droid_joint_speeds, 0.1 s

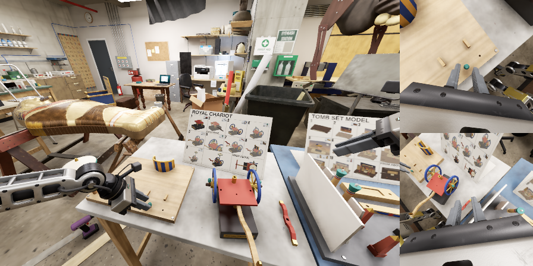R joints 73 70 -48 101 -77 81 -21, 480 -287 286, 38 49 -79, 79 -61 0, 24. L joints 47 82 -71 121 -99 44 -16, 382 270 35, 31 -39 -87, -79 -62 0, 28. Torso joints 470. Base. Camera 129 18 490, 86 17 -49, 20 -98 0

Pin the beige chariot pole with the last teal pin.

[0.01, 0.00, 0.00, 0.00, 0.00, 0.01, 0.00, 0.78, 0.42, -0.14, -0.57, -0.10, -0.13, -0.14, 0.12, 0.75, -0.003, 0.000, 0.000, 0.00]
